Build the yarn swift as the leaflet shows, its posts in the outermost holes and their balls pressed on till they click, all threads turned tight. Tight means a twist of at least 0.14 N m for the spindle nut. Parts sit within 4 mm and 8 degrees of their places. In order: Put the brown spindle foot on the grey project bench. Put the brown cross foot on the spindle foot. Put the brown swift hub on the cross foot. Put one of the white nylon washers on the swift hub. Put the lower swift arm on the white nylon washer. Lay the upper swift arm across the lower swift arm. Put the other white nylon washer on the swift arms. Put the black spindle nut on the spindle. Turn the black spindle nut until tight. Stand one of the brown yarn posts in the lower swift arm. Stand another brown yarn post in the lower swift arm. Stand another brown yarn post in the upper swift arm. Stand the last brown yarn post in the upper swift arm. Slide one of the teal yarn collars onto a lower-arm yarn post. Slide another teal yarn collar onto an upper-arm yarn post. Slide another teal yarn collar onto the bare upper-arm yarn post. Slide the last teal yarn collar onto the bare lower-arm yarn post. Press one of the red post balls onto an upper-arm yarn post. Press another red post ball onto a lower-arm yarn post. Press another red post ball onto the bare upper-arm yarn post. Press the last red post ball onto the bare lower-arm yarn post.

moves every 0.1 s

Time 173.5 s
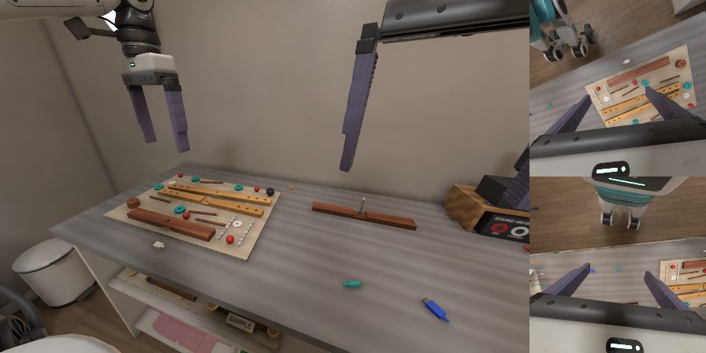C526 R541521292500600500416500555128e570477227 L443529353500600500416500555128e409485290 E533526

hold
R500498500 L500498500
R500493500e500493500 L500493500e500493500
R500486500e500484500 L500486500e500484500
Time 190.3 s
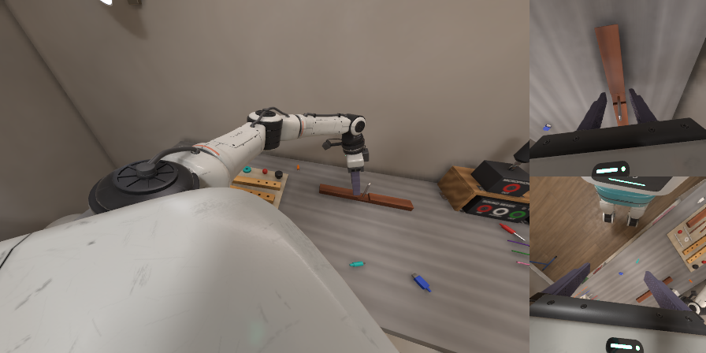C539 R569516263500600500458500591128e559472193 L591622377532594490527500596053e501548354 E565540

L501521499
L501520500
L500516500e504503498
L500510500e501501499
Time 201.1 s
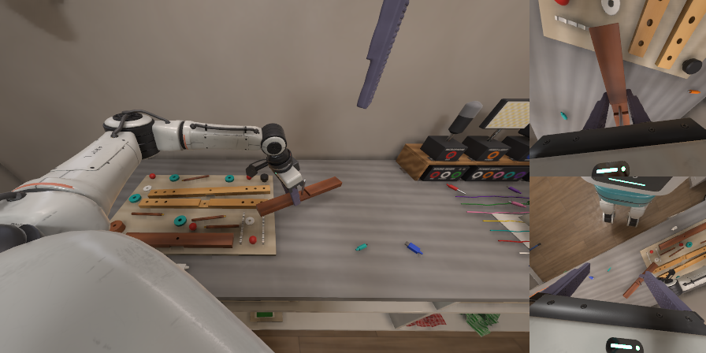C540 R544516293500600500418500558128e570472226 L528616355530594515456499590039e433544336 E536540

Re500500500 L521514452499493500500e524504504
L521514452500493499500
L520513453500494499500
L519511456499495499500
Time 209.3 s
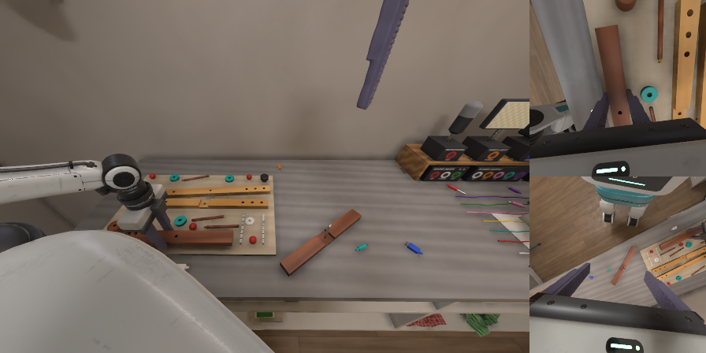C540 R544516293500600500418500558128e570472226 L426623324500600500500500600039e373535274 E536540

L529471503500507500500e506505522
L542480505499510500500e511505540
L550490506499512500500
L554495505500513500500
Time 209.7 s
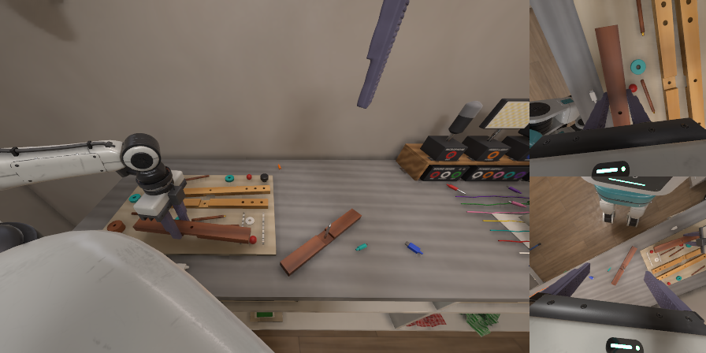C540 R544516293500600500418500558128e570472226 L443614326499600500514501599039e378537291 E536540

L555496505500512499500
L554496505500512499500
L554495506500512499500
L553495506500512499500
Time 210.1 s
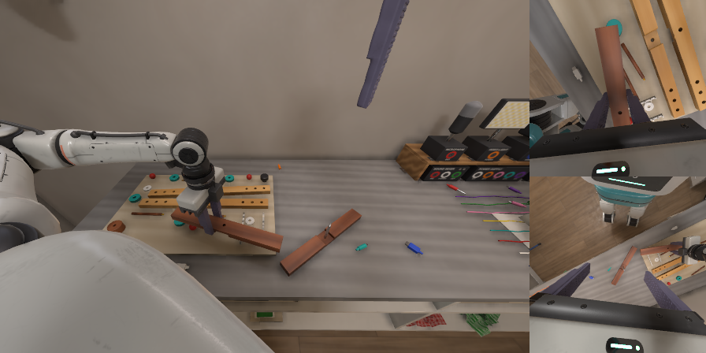C540 R544516293500600500418500558128e570472226 L467612329499600500533501595039e394539315 E536540

Re501500500 L554495506500513499500e546499539
L554495505500513499500
L554495506500512499500
L554495506500512499500
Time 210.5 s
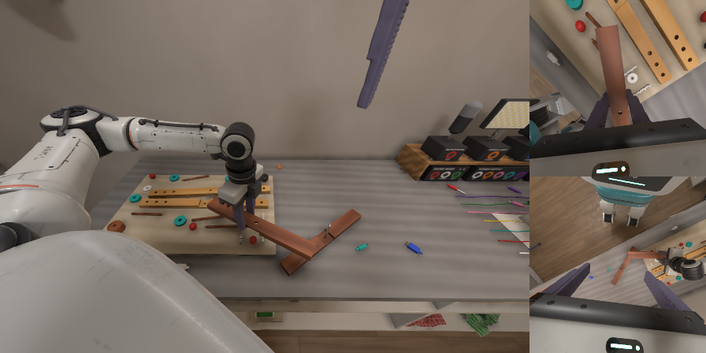C540 R544516293500600500418500558128e570472226 L490610331499600499550501587039e416539331 E536540

L554495505501512499500
L554495505501512499500
L553495506500513499500
L553494506500513499500e550496506
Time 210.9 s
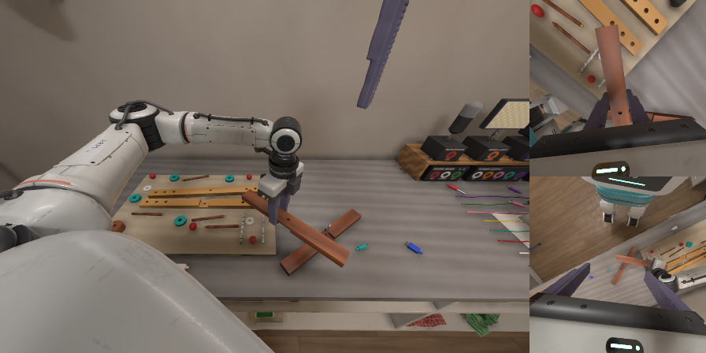C540 R544516293500600500418500558128e570472226 L514609334499600500566501575039e440539338 E536540

L553495506500512499500e550494503
L552495506501512499500
L549495505501511499500
L539496504500509498500
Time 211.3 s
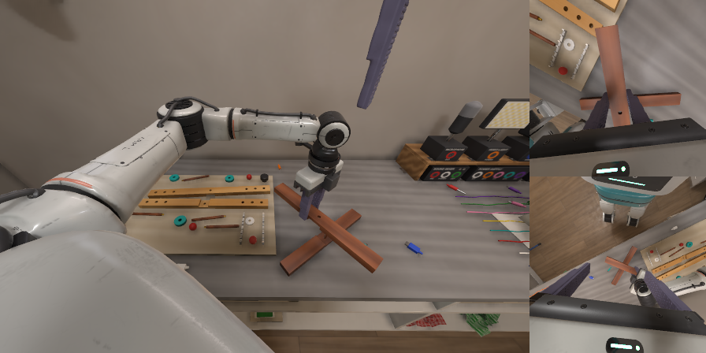C540 R544516293500600500418500558128e570472226 L537607336498600500578501562039e463538337 E536540

L527497503500506498500
L514500502
L505503500
L501504499500500500500
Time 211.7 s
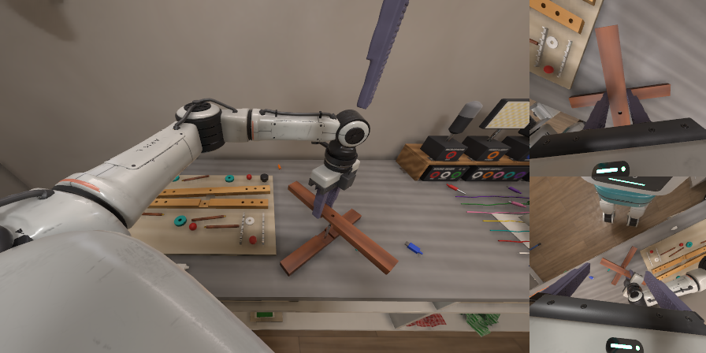C540 R544516293500600500418500558128e570472226 L545607336500600500581500558039e470538336 E536540

L500503499
L500502500
L500501500
hold
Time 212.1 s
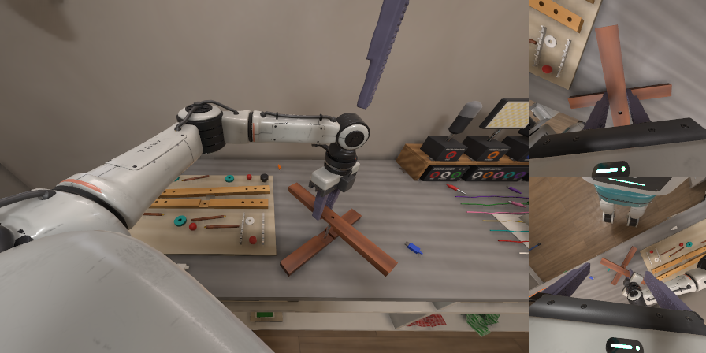C540 R544516293500600500418500558128e570472226 L545608336499600500582500558039e470539335 E536540

L500500499
hold
hold
hold
L500504499500501499500
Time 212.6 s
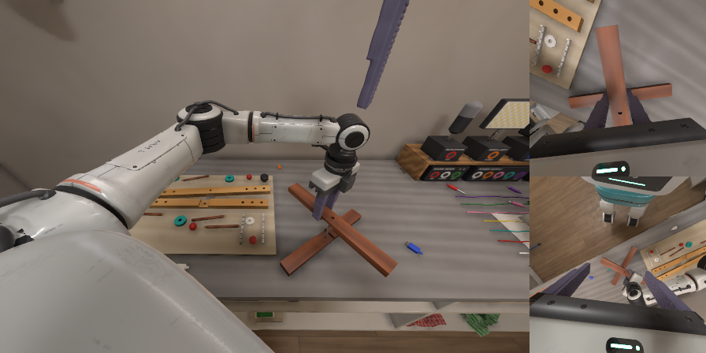C540 R544516293500600500418500558128e570472226 L545608336499600500582500558039e470539335 E536540

L500510499
L499512499
L500512500
L500512500
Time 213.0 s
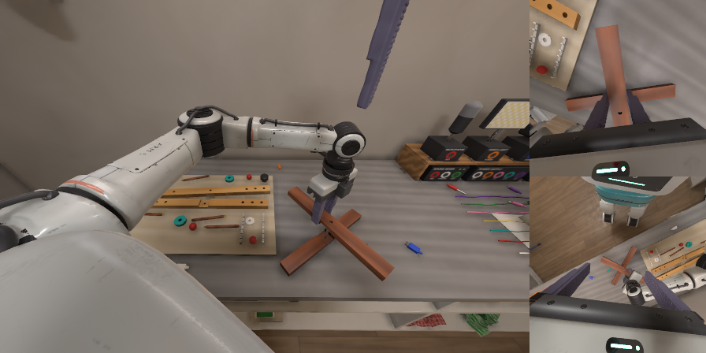C540 R544516293500600500418500558128e570472226 L545613336500600500582500557039e469542335 E536540

L500513500
L500519500
L500525500
L500528500e503511498
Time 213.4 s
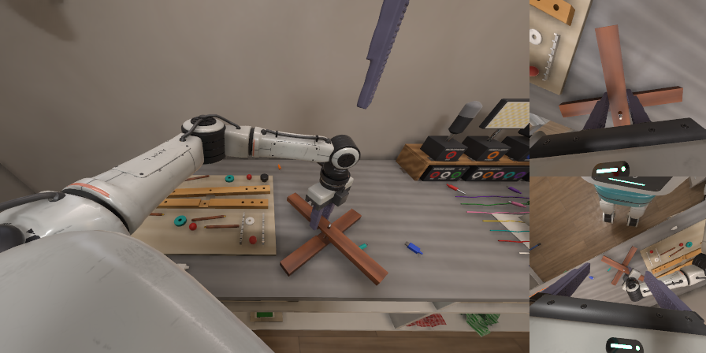C540 R544516293500600500418500558128e570472226 L545620336500600500582500557039e470546335 E536540

L500527500e503511498
L500521499e501508499
L500513500
L500506500
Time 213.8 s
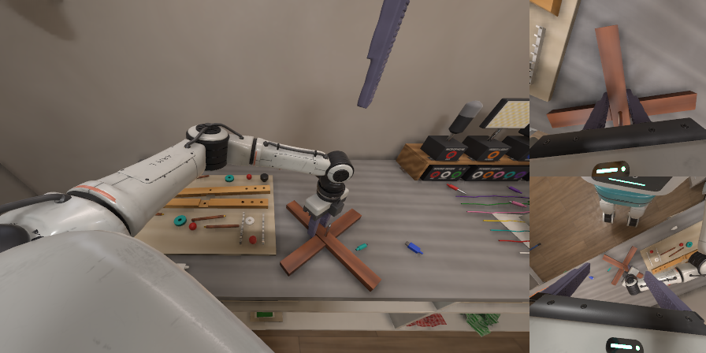C540 R544516293500600500418500558128e570472226 L545631336500600500582500557039e471549334 E536540

hold
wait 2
L500500500500500500514
hold
hold
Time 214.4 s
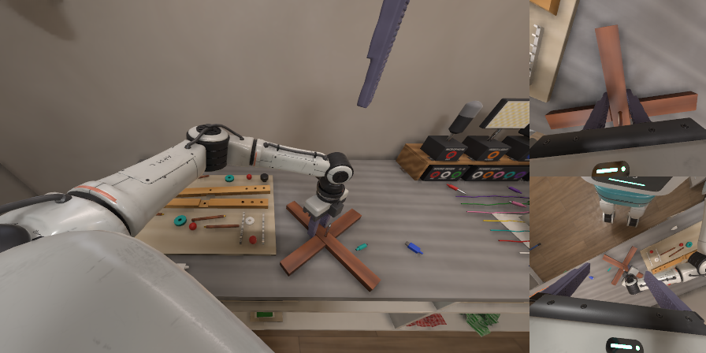C540 R544516293500600500418500558128e570472226 L545631336500600500582499557039e471549334 E536540

hold
hold
hold
L500494500
L500482500
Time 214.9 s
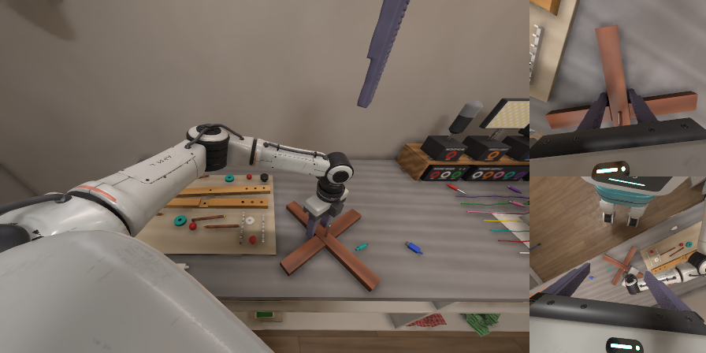C540 R544516293500600500418500558128e570472226 L545630336500600500582500557053e471549334 E536540

L492474500
L479473500
L465480500
L454490500
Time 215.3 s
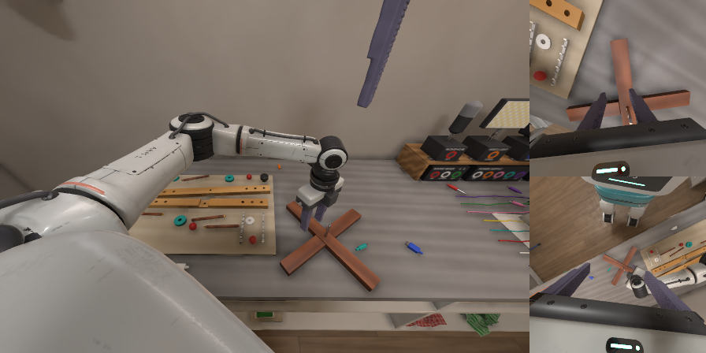C540 R544516293500600500418500558128e570472226 L536620336501600501582499557053e461544337 E536540

L448497500
L446499500e449495500
L446500500499499501503e447495496
L446500500e448496492
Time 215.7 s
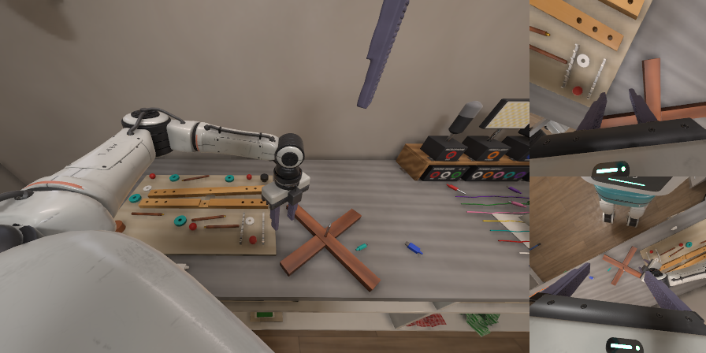C540 R544516293500600500418500558128e570472226 L513619336501600501582499558053e438543337 E536540

L446499500
L446498500
L447499501
L447499501
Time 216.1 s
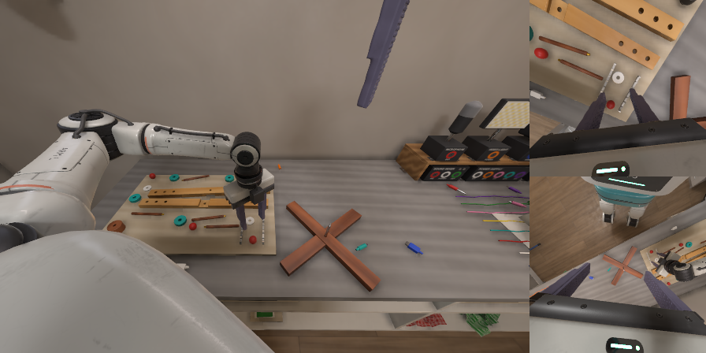C540 R544516293500600500418500558128e570472226 L489618336501600500582499558056e414541330 E536540

L446499500
L446499500
L447499500
L447499500
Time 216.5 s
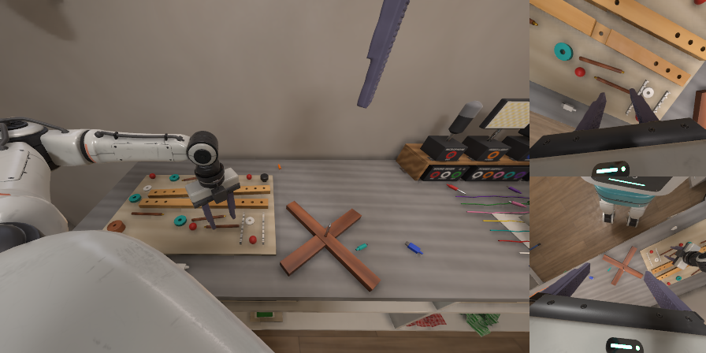C540 R544516293500600500418500558128e570472226 L468618336501600500582499558056e393539314 E536540

L446499500
L446499500500499501500
L447499500e474496457
L447498501e479499457
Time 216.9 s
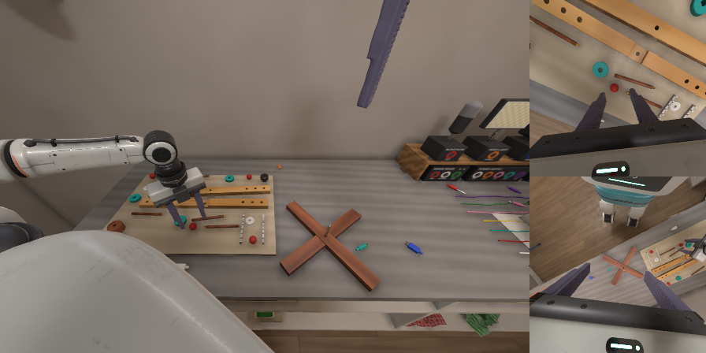C540 R544516293500600500418500558128e570472226 L441617336500600500581499558056e380537294 E536540

L446498501
L446499500
L447499500
L447499500
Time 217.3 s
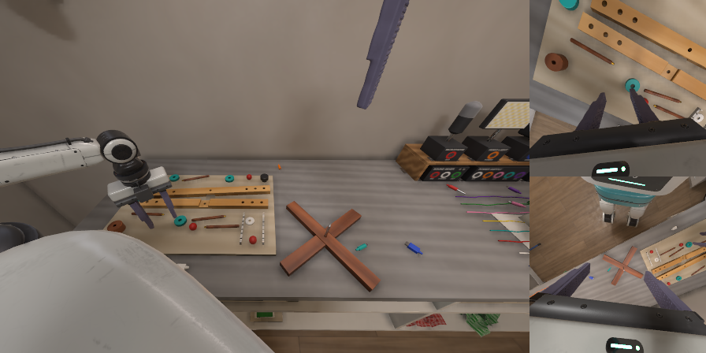C540 R544516293500600500418500558128e570472226 L418617336500600500581499558056e374535276 E536540

L446499500e496499472
L446498501500499500500e497503476
L448498501
L449499500500500501500
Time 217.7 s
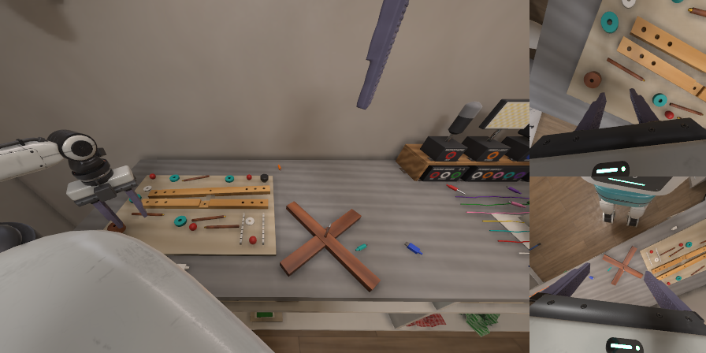C540 R544516293500600500418500558128e570472226 L394616336501600500581499559056e372536265 E536540

L456500500
L468499501
L480500500
L492503499
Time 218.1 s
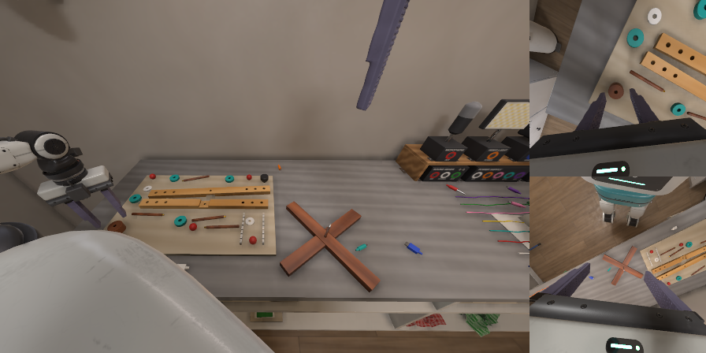C540 R544517293500600500418500558128e570472226 L379616336501600500581499559056e372535262 E536540

L499504499
L501503499
hold
hold
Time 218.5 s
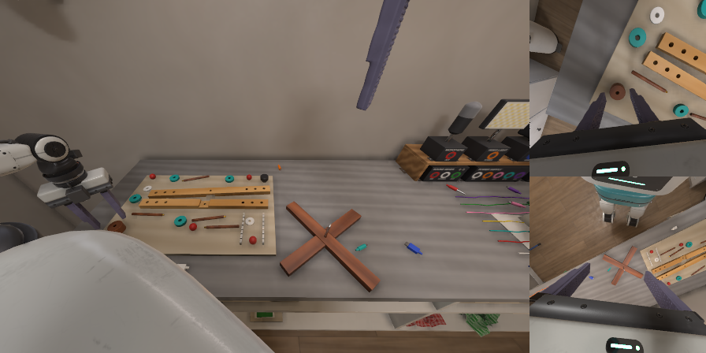C540 R544517293500600500418500558128e570472226 L379617335500600500581500559056e372535262 E536540

L500500500
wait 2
L500508499
L500516499500499500500e500505503
L500520500e500506504
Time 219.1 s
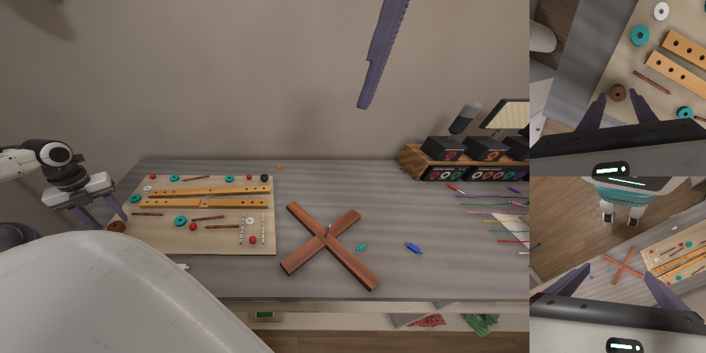C540 R544516293500600500418500558128e570472226 L379622335500600500580500560056e372535262 E536540

L500519499e500505504
L500515499e500504503
L500510500
hold
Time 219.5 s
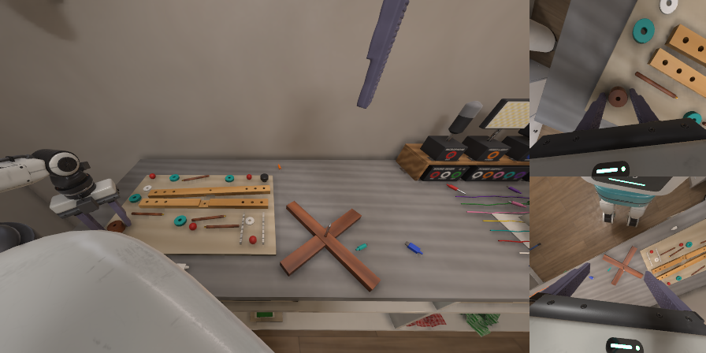C540 R544516293500600500418500558128e570472226 L379628335500600500580500560056e372537264 E536540

hold
L501500500500500500460
L500500500500500500460
L500500500500500500460
hold
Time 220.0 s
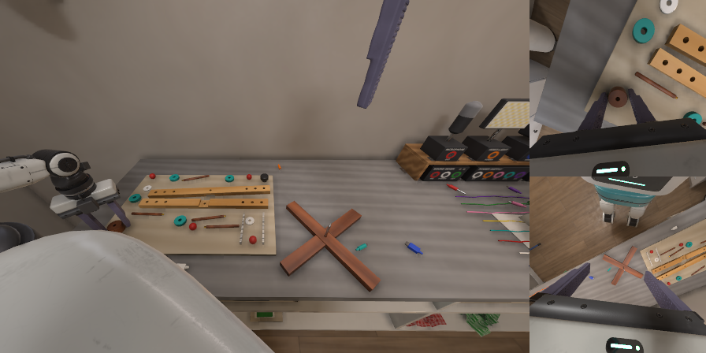C540 R544516293500600500418500558128e570472226 L379628335500600500580500560041e372537264 E536540

L500500500500500500460
L500500500500500500490
L500500500500500500490
L500500500500500500490
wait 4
L501488500
L506478500
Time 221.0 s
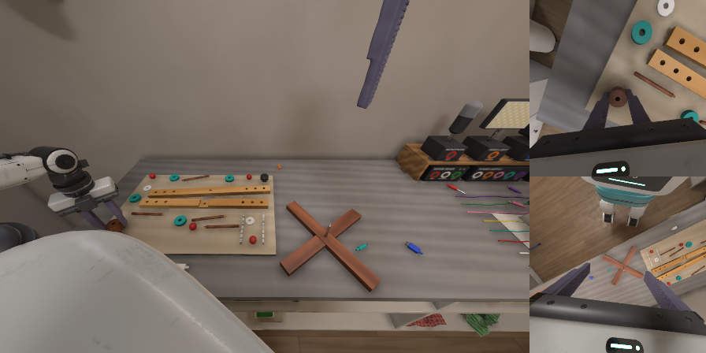C540 R544516293500600500418500558128e570472226 L379624335500600500580500560040e372536263 E536540

L524481498
L542490498e500500504
L551494499
L553495499
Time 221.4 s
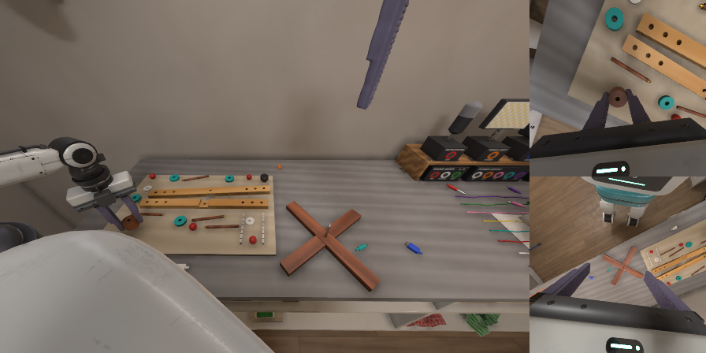C540 R544516293500600500418500558128e570472226 L398619334499600500580500560040e372535265 E536540

L554495498
L554495498e503503524
L554495498e504506528
L554495498e507505533
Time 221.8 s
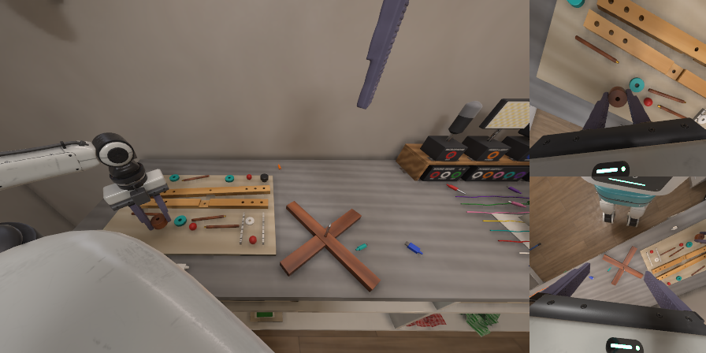C540 R544516293500600500418500558128e570472226 L422617334499600500580500560040e373536275 E536540

L553495498499501499500e510503538
L553495498e514504541
L554495499
L554495498500500500500
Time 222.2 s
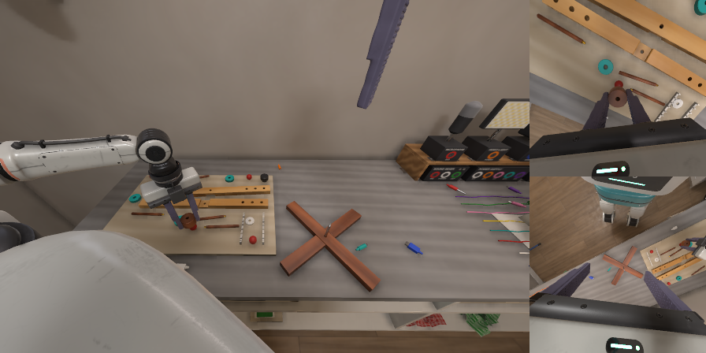C540 R544516293500600500418500558128e570472226 L445615333500600500581501559040e379538294 E536540

L553495498
L553495498
L554495498
L554495498
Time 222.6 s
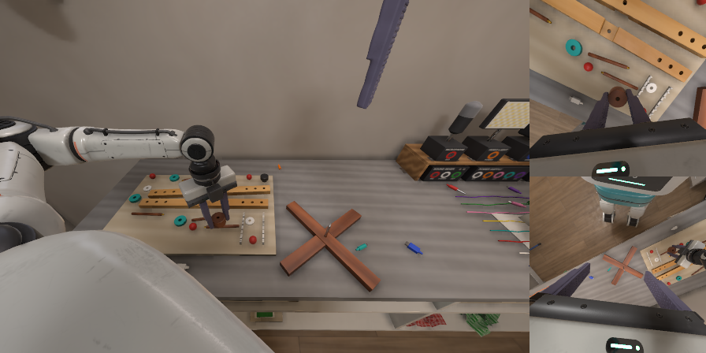C540 R544516293500600500418500558128e570472226 L469613332499600499581501559040e394539315 E536540

L553495499
L553495498500501499500e548497534
L553494498
L553494499
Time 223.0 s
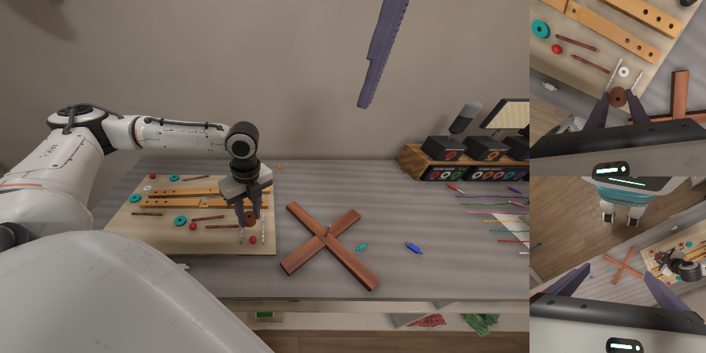C540 R544516293500600500418500558128e570472226 L493610331499600499581501558040e415538330 E536540

L554495498
L554495498
L554495498
L553495498
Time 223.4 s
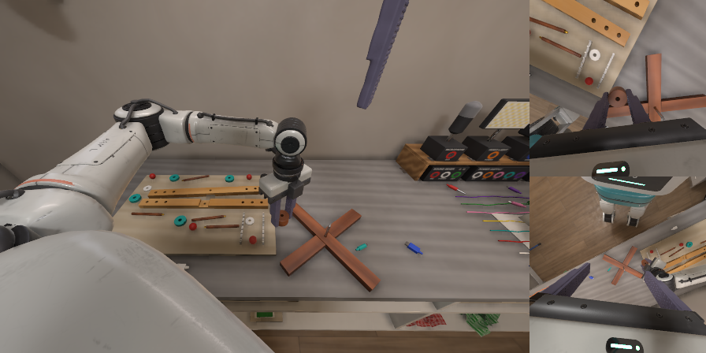C540 R544516293500600500418500558128e570472226 L517608330499600499581501558040e439539338 E536540

L553495498501501499500e552497503
L553494499e552495498
L552494499e549497495
L548495499e545499492
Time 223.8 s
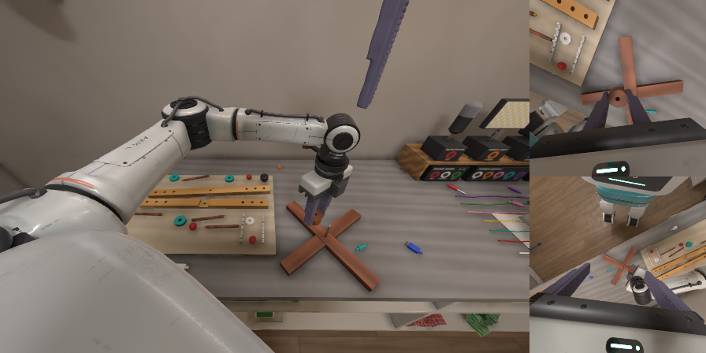C540 R544516293500600500418500558128e570472226 L540606330499600499582501558040e463537337 E536540

L538497499e536499492
L527498500e524499493
L514501500e511500496
L504504499
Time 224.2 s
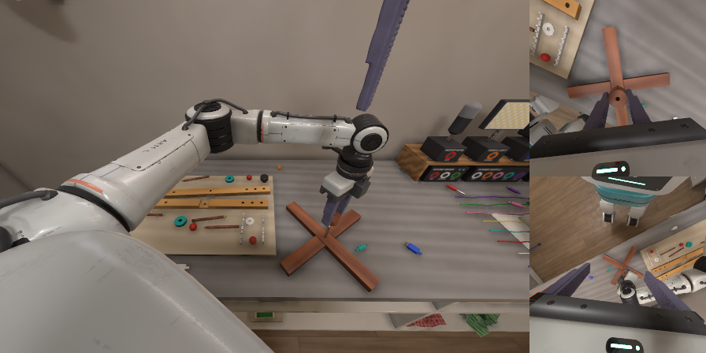C539 R544517293500600500418500558128e570472226 L550606329500600500582500558040e475538334 E536540

L500504499
L500504499
hold
L500501500
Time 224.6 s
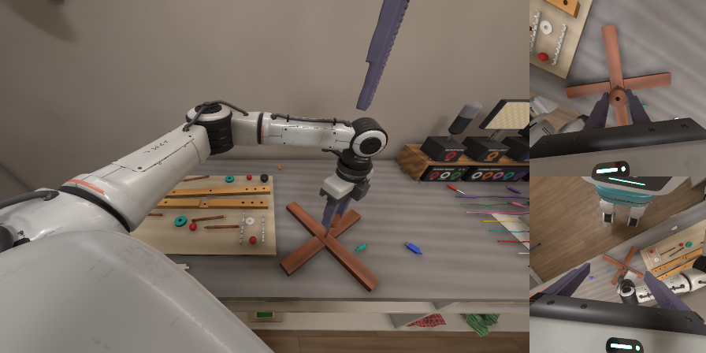C540 R544517293500600500418500558128e570472226 L550607329500600500582500558040e475538334 E536540

hold
hold
L500500500
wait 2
L500505499
L500510498
L500512499
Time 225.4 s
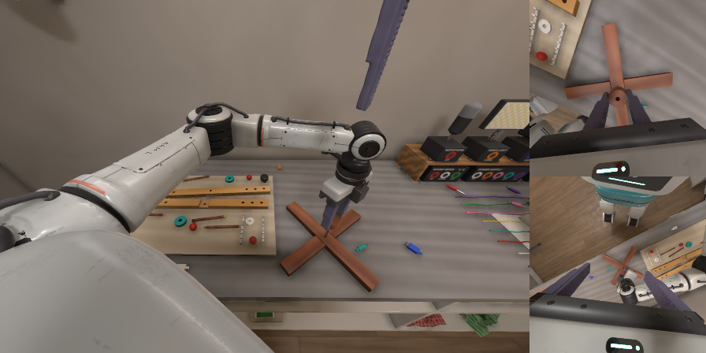C540 R544517293500600500418500558128e570472226 L550610329500600500582500558040e475540334 E536540

L500513500
L500517500
L500521500
L500525500
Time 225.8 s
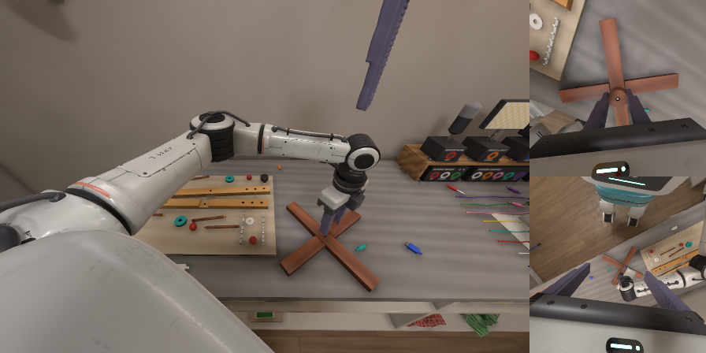C540 R544517293500600500418500558128e570472226 L550617329500600500582500558040e475544334 E536540

L500525500
L500520500
L500513500
L499506500
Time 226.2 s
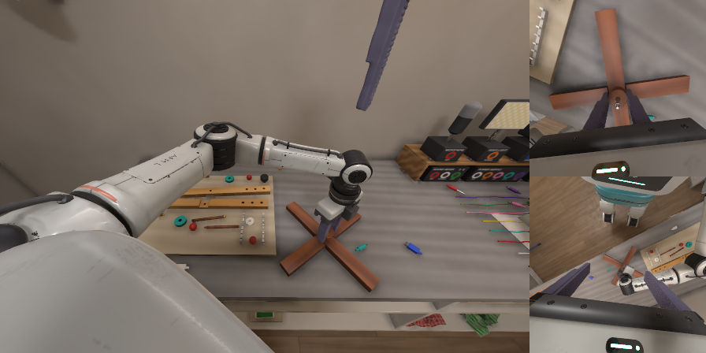C540 R544517293500600500418500558128e570472226 L550625328500600500582500558040e476548333 E536540

hold
hold
hold
L500500500500500500516
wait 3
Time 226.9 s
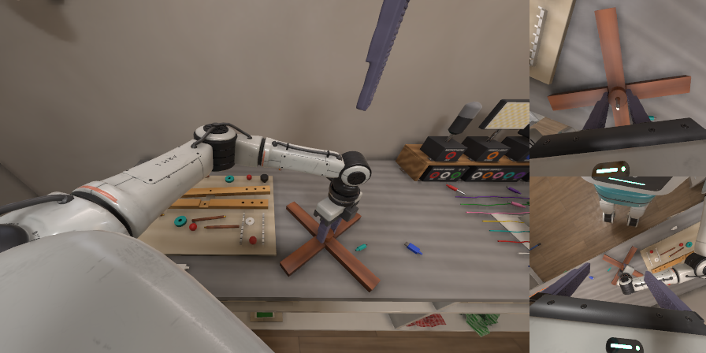C540 R544517293500600500418500558128e570472226 L550626328500600500582500558040e475548333 E536540

hold
hold
L500495500e501493501
L500484500
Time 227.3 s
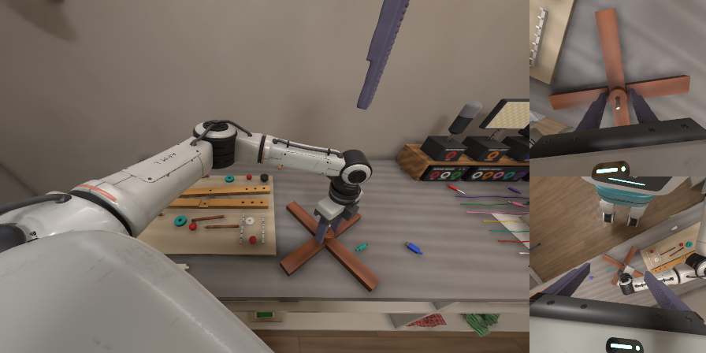C540 R544516293500600500418500558128e570472226 L550624328500600500582500558056e475547333 E536540

L497474502500498500500
L490469504500496500500
L479476507500492500500
L467490512500487501500
